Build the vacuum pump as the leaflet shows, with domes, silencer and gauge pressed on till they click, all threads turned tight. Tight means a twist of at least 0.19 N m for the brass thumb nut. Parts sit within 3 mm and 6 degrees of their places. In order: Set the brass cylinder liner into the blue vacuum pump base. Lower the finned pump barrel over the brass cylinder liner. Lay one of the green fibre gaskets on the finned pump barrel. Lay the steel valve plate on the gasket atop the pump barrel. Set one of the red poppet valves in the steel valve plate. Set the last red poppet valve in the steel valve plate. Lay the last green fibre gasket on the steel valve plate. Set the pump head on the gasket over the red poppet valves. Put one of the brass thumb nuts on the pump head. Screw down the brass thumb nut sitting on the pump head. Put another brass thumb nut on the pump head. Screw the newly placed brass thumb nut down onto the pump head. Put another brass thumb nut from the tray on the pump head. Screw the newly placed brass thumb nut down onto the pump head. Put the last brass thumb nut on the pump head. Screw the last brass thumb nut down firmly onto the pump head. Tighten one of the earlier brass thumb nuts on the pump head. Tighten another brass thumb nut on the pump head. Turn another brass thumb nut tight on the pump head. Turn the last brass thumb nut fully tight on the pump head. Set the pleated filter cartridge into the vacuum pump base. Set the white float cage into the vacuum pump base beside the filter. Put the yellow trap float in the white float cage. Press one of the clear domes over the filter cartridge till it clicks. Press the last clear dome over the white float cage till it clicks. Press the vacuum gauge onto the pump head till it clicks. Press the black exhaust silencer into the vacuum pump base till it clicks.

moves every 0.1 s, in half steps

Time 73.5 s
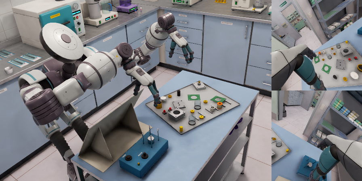C532 R495691539501600500575500433119t521486652i530630654m506630655e394651473 L550698656500600500426500567119t521513652i530370654m506370654e487727735

hold
R500496500 L500498500
R500488502e510516497 L500488500e502492498
R500476502e516522497 L500478502e502482496
R500468500e514512499 L500468500e500472498
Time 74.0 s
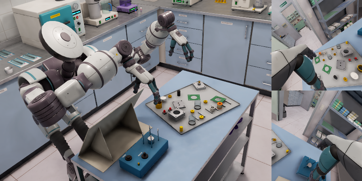C532 R495687539501600500575500433119t521486652i530630654m506630655e396653473 L550695656500600500426500567119t521513652i530370654m506370654e487725735

R498460500e512500501 L498460500e500464498
R498452502e510492503 L498450500e502456500
R500448500498500500500e510488505 L500446500e504452500
R500450500e510484505 L500450500e502454500
R500452500e506480504 L500452500e500456502
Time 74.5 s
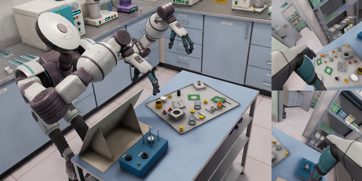C532 R494673539501600500575499433119t521486652i530630654m506630655e399651474 L550682656500600500426500567119t521513652i530370654m506370654e488712735

R500456500e504476504 L500456500498500498500e498458502
R500460500e504476504 L500460500e498462502
R500464502e502478504 L500464500500500500500e500464500
R502464502e502478504 L500462500e500464498
R502460500e502474504 L500458500e500460500
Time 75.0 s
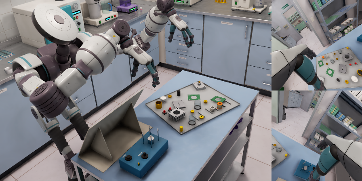C532 R494662540501600500575499433119t521486652i530630654m506630655e400645475 L550670656501600499426501567119t521514652i530370654m506370654e488702735

R500456498e502474504 L500456500e500458500
R498454500e502474506 L500456502e500458500
R500456502500500498500e500472506 L500458502e498460500
R500456502e500470506 L500454500e498456502
R500456500e499468508 L500456500e498456502
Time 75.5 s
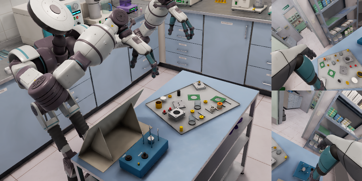C532 R494650540502600500574499433119t521486652i530630654m506630655e400637477 L550658656500600499426501567119t521513652i530370654m506370654e488689735

R500458500e499470508 L500458500e496460502
R500456500e499470510 L498456500e496458502
R500454500e497470510 L500454500e496454502
R500458500e497472512 L500456500e494454504
R500462500e497476512 L500462500e494458504
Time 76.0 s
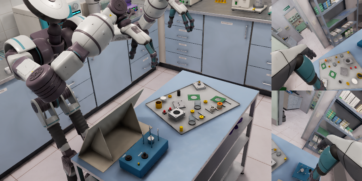C532 R494638540502600500574499433119t521486652i530630654m506630655e400629480 L550646656501600499426501567119t521513652i530370654m506370654e487677735

R500468500e497482512 L500468500e494464502
R502482498e495492512 L502480498e492472501
R502492498500500502500e501506512 L502488498e494482500
R502504498e505518508 L502500498
Re506518502
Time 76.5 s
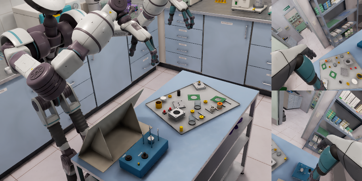C532 R494636539500600500574500433119t521486652i530630654m506630655e399629482 L550643656500600500426500567119t521513652i530370654m506370654e485671735

L502498500500500500500
hold
hold
R479498489500498500500e473486482 L489506485500508500500
R458502475500496500500e442470464 L480518469500518500500
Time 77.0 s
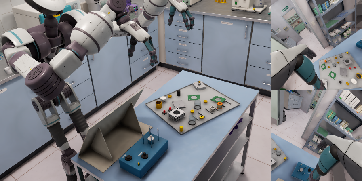C532 R492636538501600500575499434119t521486652i530630654m506630655e398628481 L549645654500600500428500570119t521514652i530370654m506370654e485671735

R433504459500496500500e405452447 L471528454500526500500
R415506448502494500500e380438444 L466530448500530500500
R406506445502494500500e361438444 L464532445500532500500
R404510445502494500500e369470453 L466534448500532500500
R405506447502494500500e380504460 L468534448500532500500
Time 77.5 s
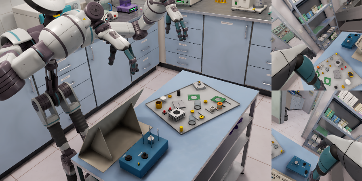C532 R469638524501600500579499438119t521486652i530630654m506630655e367616467 L540653640501600501451500587119t521514652i530370654m506370654e486675733

R410510446502494502500e390524466 L468538446500532502500
R410510446502492502500e386526472 L468536446498530502500
R408510446500492502500e381524478 L468534446498530502500
R406510445500494500500e377524486 L466534446500532500500
R407508448500494500500e376524494 L466534448500532500500
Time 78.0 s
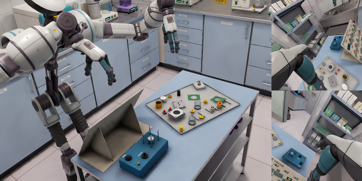C532 R444641509501600500583499444119t521486652i530630654m506630655e335622460 L531663625500600501479500598119t521514652i530370654m506370654e488677730

R407508448502494502500e374526499 L466534448498532500500
R410510446502494502500e371526507 L468538448500532502500
R410512446502494502500e375532513 L468538446500532502500e518514469
R410508446500494500500 L470534446500530500500e519520463
R407510448500494502500 L468536446500530500500
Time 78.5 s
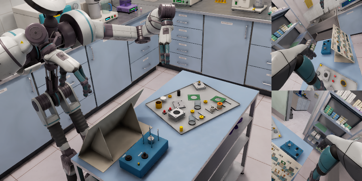C532 R419644494501600500586499449119t521486652i530630654m506630655e300630463 L522674610500600501509499600119t521514652i530370654m506370654e492679723

R407508448500494502500 L466534448500532500500
R407510448500492500500 L466534448500532502500
R409510448500492500500 L469534450500530502500
R409510448502494500500 L475528458498524500500
R410508446502494500500 L482520469498518500500
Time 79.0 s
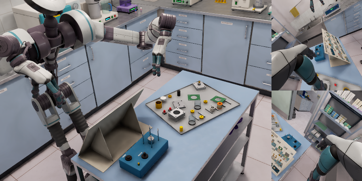C532 R394647480501600500589500455119t521486652i530630654m506630655e266633478 L514682597500600500535500594119t521514652i530370654m506370654e496686711

R407508448500494500500 L491510485
R407510450500494500500
R409510448500494500500
R411508448500494500500e431502569
R413510448500494500500
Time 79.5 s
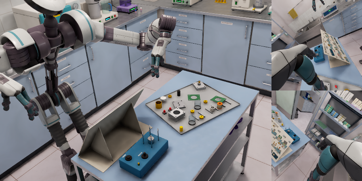C532 R369649466501600500592499460119t521486652i530630654m506630655e241633498 L513683596500600499537501593119t521514652i530370654m506370654e496688709

R419510450500494502500 L500500498
R436508462502496502500
R458504475
R481502489500498500500
hold
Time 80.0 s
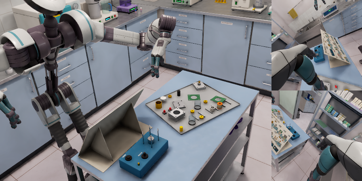C532 R356651458501600500593499463119t521486652i530630654m506630655e233633509 L513683596500600500537500593119t521514652i530370654m506370654e497688709

hold
hold
hold
B500502500
L500500500 B501507500
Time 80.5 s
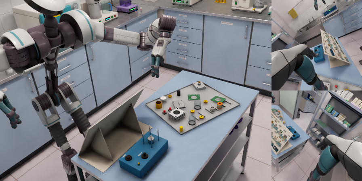C532 R357651458501600500593500463119t521486652i530630654m506630655e233633509 L513683596500600500537500593119t521514652i530370654m506370654e497688709

B502512500
B503516500
B504521500
B505525500
B506528500
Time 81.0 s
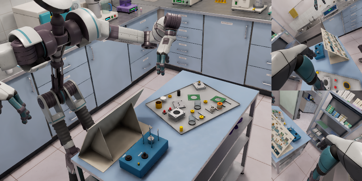C532 R365651465501600500593500463119t521486652i530630654m506630655e240633515 L522683603500600500537500593119t521514652i530370654m506370654e504688715

B506531500
B506533500
B507535500
B507537500
B507537500
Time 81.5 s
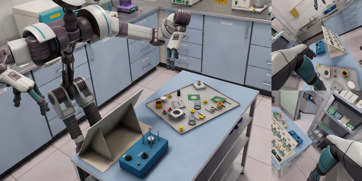C532 R381651477501600500593500463119t521486652i530630654m506630655e255633526 L538683615500600500537500593119t521514652i530370654m506370654e519688726

B507537500
B507537500
B507536499
B506534499
B506532500
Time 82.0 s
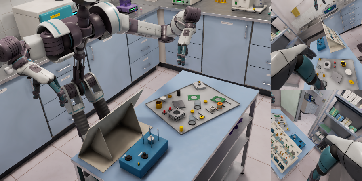C532 R396651489500600500593500463119t521486652i530630654m506630655e271633538 L553683627500600500537500593119t521514652i530370654m506370654e535688738

B506529500
B505525500
B504521500
B503517500
B502513500
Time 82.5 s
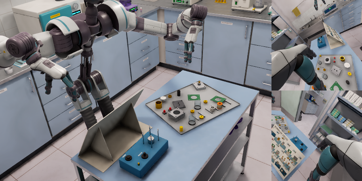C532 R406651496500600500593500463119t521486652i530630654m506630655e282633546 L563683634500600499537501593119t521514652i530370654m506370654e546688746

B501508500
hold
hold
hold
Le501488508
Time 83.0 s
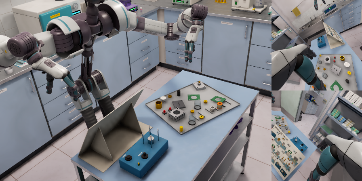C532 R407651497501600500593500463119t521486652i530630654m506630655e283633547 L564683634500600500537500593119t521514652i530370654m506370654e547688747

Le504464524
Le506444536
Le505440538
Le504440536
Le502442532
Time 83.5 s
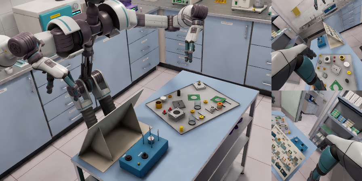C532 R407651497500600500593500463119t521486652i530630654m506630655e283633547 L564683635500600500537500593119t521514652i530370654m506370654e549675755

Le502444528
Le502448522
Le500452522
Le499454520
Le499458516
